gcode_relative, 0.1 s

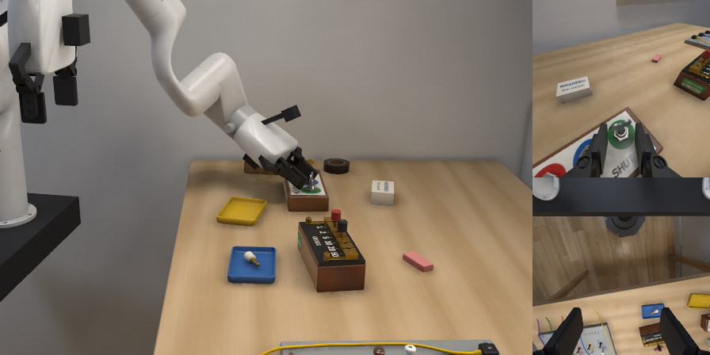R 362 -37 298, 0 0 -100, 0 100 0, 89. L 654 424 62, 80 -34 -51, -39 -92 -1, 35. Camera 777 -885 520, -14 93 -34, 99 15 2

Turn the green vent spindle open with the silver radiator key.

T2 G91 G1 X1.1 Y0.5 Z1.9 A1.7 B3.6 C-1.6 S34.7
